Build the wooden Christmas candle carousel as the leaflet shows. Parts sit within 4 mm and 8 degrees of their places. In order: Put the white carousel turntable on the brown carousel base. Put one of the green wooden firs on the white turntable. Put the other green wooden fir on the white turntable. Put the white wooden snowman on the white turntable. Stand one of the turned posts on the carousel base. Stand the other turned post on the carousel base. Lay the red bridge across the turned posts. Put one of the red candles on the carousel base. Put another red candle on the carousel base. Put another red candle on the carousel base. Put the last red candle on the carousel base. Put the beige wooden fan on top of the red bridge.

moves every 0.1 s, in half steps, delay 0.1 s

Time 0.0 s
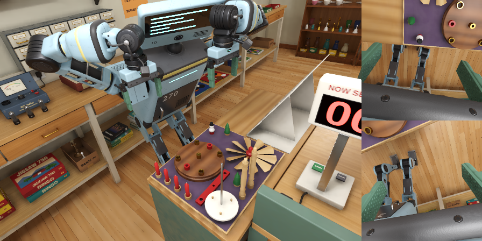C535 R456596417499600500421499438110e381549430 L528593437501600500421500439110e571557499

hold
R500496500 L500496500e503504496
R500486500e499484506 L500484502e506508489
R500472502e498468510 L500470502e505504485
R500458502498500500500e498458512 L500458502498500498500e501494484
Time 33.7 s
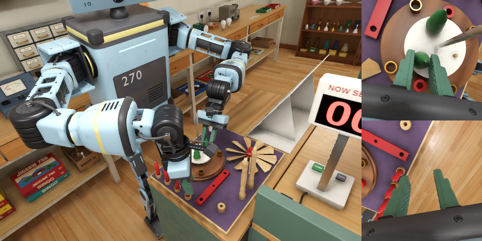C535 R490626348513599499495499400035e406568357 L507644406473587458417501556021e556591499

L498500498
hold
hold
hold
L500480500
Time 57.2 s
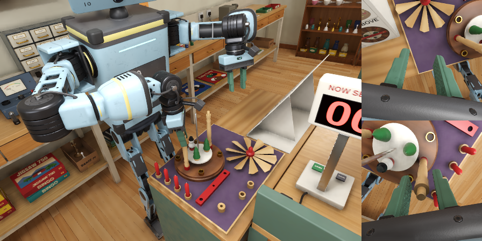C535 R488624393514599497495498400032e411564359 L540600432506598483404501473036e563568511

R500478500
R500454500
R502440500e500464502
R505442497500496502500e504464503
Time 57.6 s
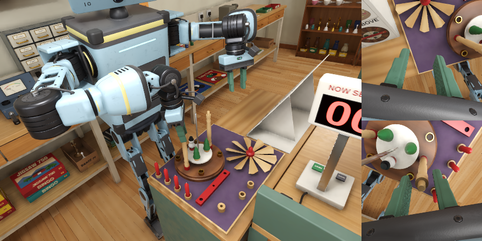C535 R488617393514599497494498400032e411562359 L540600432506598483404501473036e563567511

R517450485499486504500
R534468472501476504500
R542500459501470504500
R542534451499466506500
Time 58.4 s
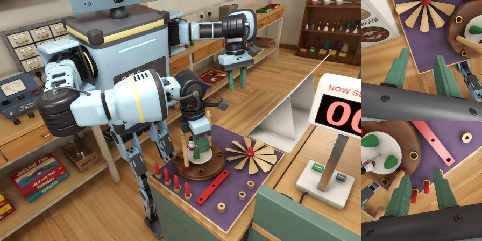C535 R500622378506600501534499406032e420564362 L540600432506598483404501473036e564568511

R515580472497462504500
R513576476495464503500
R512580482495466505500
R509576483495468505500
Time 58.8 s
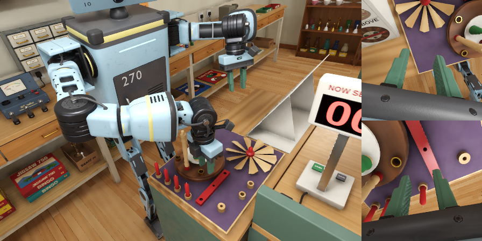C535 R504641372501600500562500421032e428574365 L540600432506598483404501473036e564568511

R509562485498472502500
R508546489498480502500
R503524494
hold
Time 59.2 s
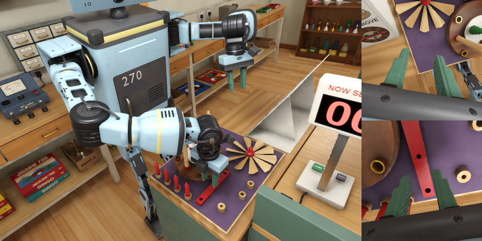C535 R506651370499600499573500431032e431579368 L540600432506598483404501473036e564568511

hold
hold
hold
R500518500500498498500
R500536500
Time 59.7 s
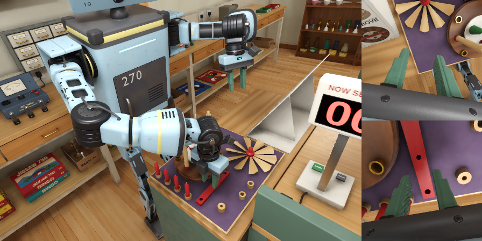C535 R506651370499600499573500431032e431579368 L540600432506598483404501473036e564568511

R498546500e507518507
R500544500
R500532500
R500518500
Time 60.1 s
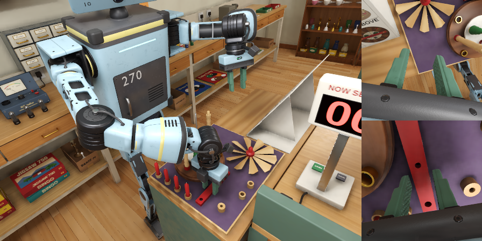C535 R506662370500600499573500432032e432584369 L540600432506598483404501473036e563568511

R500506500
hold
hold
R500498500500500500468
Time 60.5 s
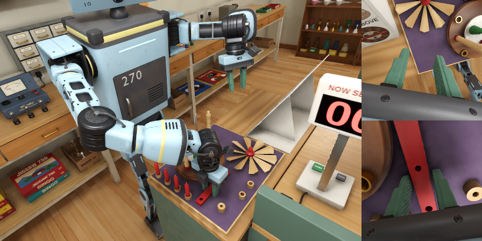C535 R506662370500600499573500432032e432584370 L540600432506598483404501473036e563568511

hold
hold
hold
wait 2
R500482500
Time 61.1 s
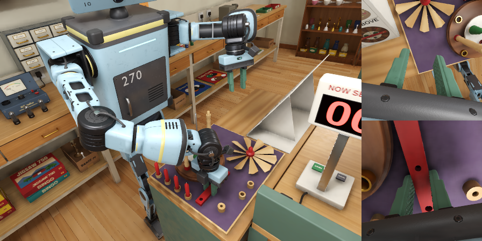C535 R506662370500600499573500432023e432584370 L540600432506598483404501473036e563568511

R500460502
R498436510
R496422520
R495410528e490448486
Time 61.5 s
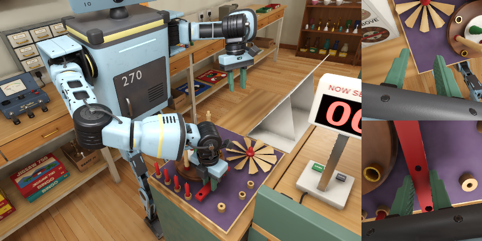C535 R505652371500600499573499432023e430578367 L540600432506598483404501473036e563568511

R492406531e490444488
R488406530
R488406532
R488408532
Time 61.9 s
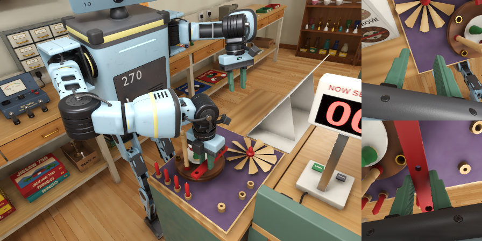C535 R504634377500600499573499432023e428569365 L540600432506598483404501473036e563568511

R487408534
R487406538e498448502
R486410542e499446504
R485416548
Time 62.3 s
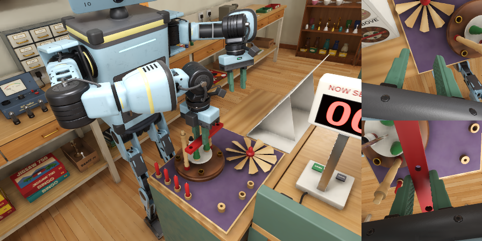C535 R501611385500600498573499432023e426556365 L540600432506598483404501473036e564568511

R482428552
R481450556
R483482556
R490508541
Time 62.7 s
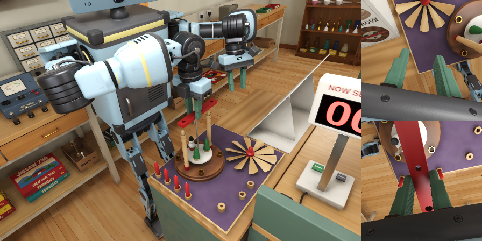C535 R497599395500600498573499432023e426551366 L540600432506598483404501473036e564568511

R494520523
R496518509
hold
hold
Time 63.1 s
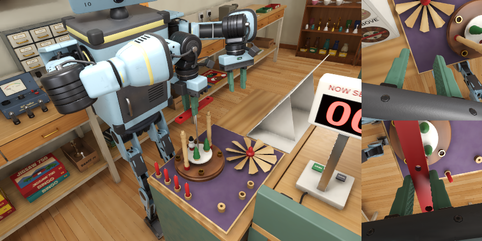C535 R495601402500600499573499432023e427552366 L540600432506598483404501473036e564568511

hold
R500504498
R500510498
R500510498
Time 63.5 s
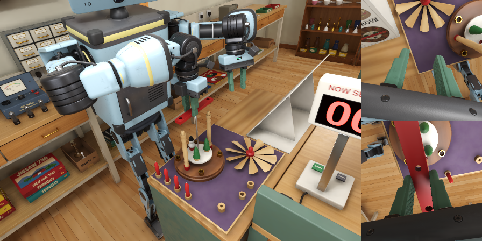C535 R495602401500600499573499432023e427553366 L540600432506598483404501473036e564568511

R500508500
R500508500
R500510500
R500514500
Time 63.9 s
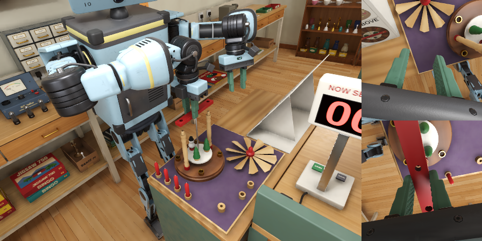C535 R495604401500600499573499432023e427554366 L540600432506598483404501473036e564568511

R500520500e500502500
R502522500
R502518500
R500512502
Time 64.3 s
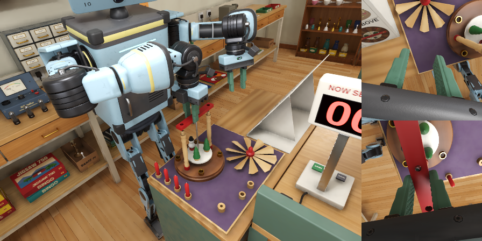C535 R496609401500600499573499432023e427555366 L540600432506598483404501473036e564568511

hold
hold
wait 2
R500504500
R500510498
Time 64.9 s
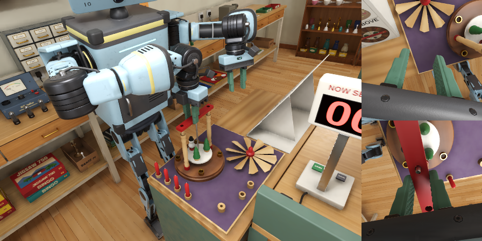C535 R496609402500600499573499432023e427555365 L540600432506598483404501473036e564568511

R500512498
R500508500
R500508500
R500510500
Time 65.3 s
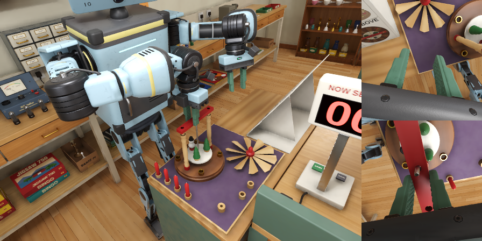C535 R496611401500600499573499432023e427557365 L540600432506598483404501473036e564568511

R500514500
R500518500
R500516500
R500508500
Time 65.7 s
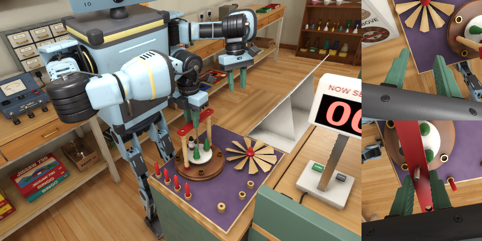C535 R496615401500600499573499432023e427559365 L540600432506598483404501473036e564568511

R500502500
hold
hold
R500502500500500500513
hold
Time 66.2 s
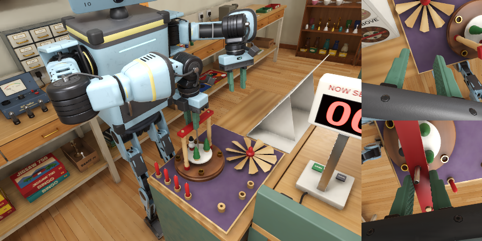C535 R496615401500600499573499432023e427559365 L540600432506598483404501473036e564568511

hold
hold
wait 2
R500480500
R500460500
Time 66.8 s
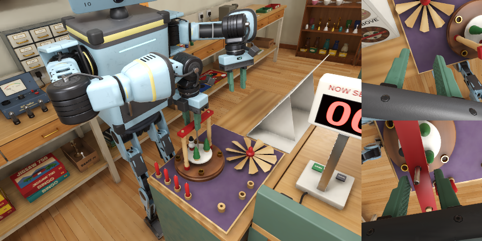C535 R496614401500600499573499432036e427558365 L540600432506598483404501473036e564568511

R500446500
R498444500500502500500
R487452492502510498500
R473466481505518495494e458482484
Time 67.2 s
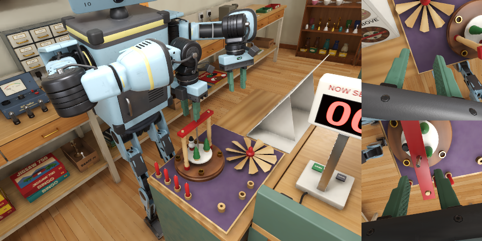C535 R495602401501600499571499429036e426553365 L541600432506598483404501473036e564568511

R459484472507526493500
R449500466508530491500
R447524466508532491500
R453542469506532491500
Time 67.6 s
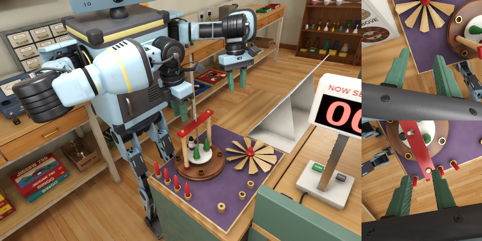C535 R484602394508600504554499416030e410554359 L540600432506598483404501473036e563568511

R459560470506534491500
R462570473504532491500
R466576477504532491500e437536490
R471574480504532489500
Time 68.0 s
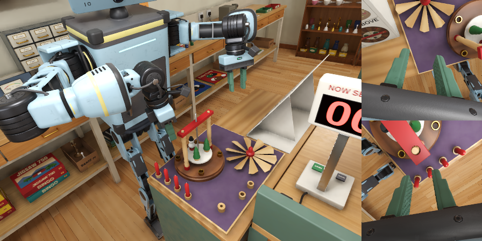C535 R476617388516599504532499405030e396563356 L540600432506598483404501473036e563568511

R477572483502532488500
R478570486502532488500
R482566486502532488500
R482564486500530490500
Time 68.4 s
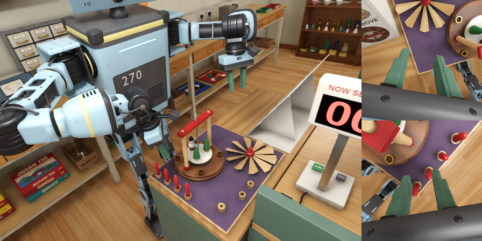C535 R471632385526596501507499400030e385571356 L540600432506598483404501473036e563568511

R486552489500522492500
R491536492501514494500
R497518495500508498500
R498506498
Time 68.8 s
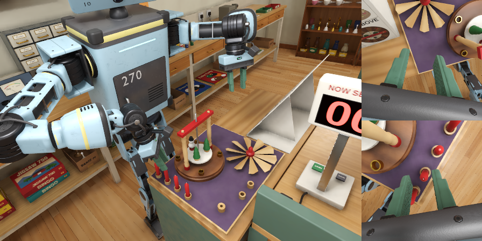C535 R469641383530595498495499400030e381576357 L540600432506598483404501473036e563567511

hold
hold
R500518500
R502536500
R500546500e506516501
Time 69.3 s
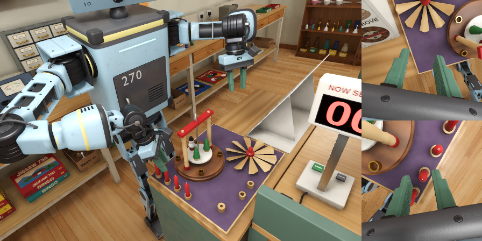C535 R469644383530595498495499400030e382578357 L540600432506598483404501473036e563567511

R500546500e506516501
R500534500e504514501
R500518500
R500506500
